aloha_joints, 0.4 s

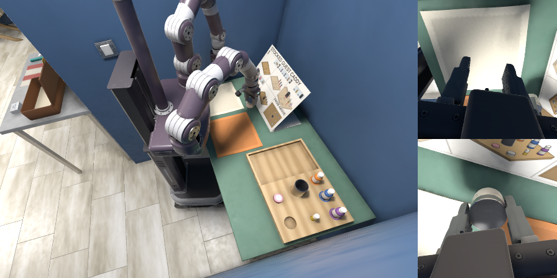R joints -51 53 23 64 -2 32 12, 390 210 76, 9 8 -99, 65 -76 0, 49. L joints 52 -4 44 120 -1 20 39, 212 382 180, 0 0 -100, 100 0 0, 48. Torso joints 764. Base. Camera 194 -629 973, -5 54 -84, 100 -1 -7
[0.899, -0.076, 0.764, 2.096, -0.015, 0.354, 0.689, 0.51, -0.885, 0.932, 0.401, 1.124, -0.031, 0.563, 0.204, 0.52, 0.764, 0.000, 0.000, 0.000]

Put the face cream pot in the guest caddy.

[0.900, -0.075, 0.764, 2.095, -0.015, 0.353, 0.687, 0.51, -0.721, 0.671, 0.530, 1.402, -0.038, 0.425, 0.194, 0.46, 0.764, 0.000, 0.000, 0.000]
